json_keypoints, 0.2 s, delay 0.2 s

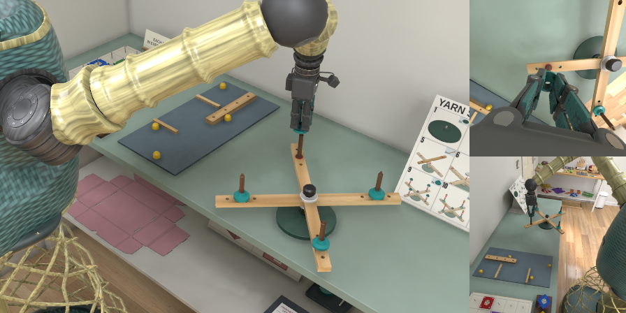R 745 -235 198, 0 0 -100, -81 -58 0, 19. Base. Camera -237 -1224 1109, 49 63 -60, 80 -60 2
{"arm": {"points": [745.6, -235.0, 317.5, 760.9, -223.5, 197.5, 729.4, -246.1, 197.5]}, "base": [0.0, 0.0, 0.000]}

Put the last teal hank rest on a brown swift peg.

{"arm": {"points": [747.3, -236.9, 303.6, 755.4, -230.8, 183.6, 738.8, -242.7, 183.6]}}
